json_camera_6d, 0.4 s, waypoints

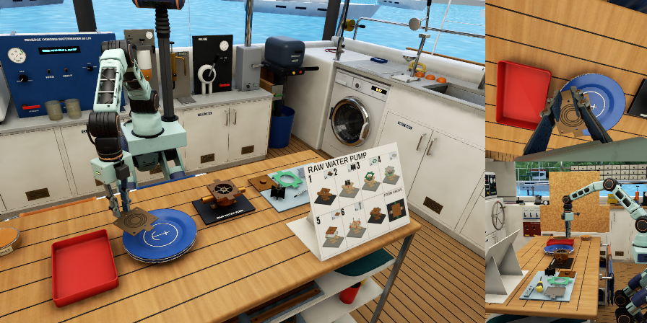R -375 144 967, -4 87 50, 54 -40 74, 23. Base. Camera 745, 5 -86 -50
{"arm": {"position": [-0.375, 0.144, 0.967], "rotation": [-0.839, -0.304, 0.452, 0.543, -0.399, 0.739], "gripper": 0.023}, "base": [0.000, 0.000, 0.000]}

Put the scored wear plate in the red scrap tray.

{"arm": {"position": [-0.473, 0.196, 0.913], "rotation": [-0.491, -0.451, 0.745, 0.870, -0.213, 0.444], "gripper": 0.000}, "base": [0.000, 0.000, 0.000]}
